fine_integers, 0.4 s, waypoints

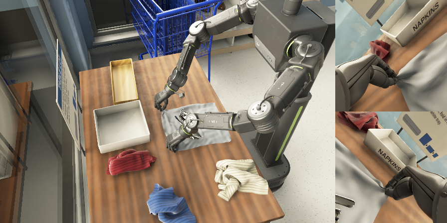R 609 -67 834, 1 1 -100, 100 5 1, 0, tips 12 31 104, 17 43 106, 4 44 105, -11 39 102, -23 40 92. L 613 185 835, 2 0 -100, -100 5 -1, 0, tips 13 -30 105, 18 -42 105, 4 -43 105, -10 -38 102, -24 -40 92. Base. Camera 789 919 1906, -14 -66 -74, -97 24 -3
60926,-6696,83419,21566,22750,216,26,1222,3071,10429,1739,4324,10574,376,4390,10474,-1073,3858,10241,-2301,4011,9200,61337,18537,83544,-21571,22683,-155,0,1250,-3006,10483,1773,-4172,10537,352,-4345,10549,-1039,-3816,10244,-2365,-3960,9185,0,0,0

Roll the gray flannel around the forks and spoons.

60137,-6736,85091,21569,22779,198,0,1262,3229,10375,1705,4196,10537,295,4382,10551,-1073,3852,10241,-2291,4008,9199,60359,18551,85245,-21590,22700,-143,0,1274,-3314,10412,1713,-3887,10451,363,-4236,10461,-1039,-3810,10245,-2359,-3954,9184,-1,-9,-2
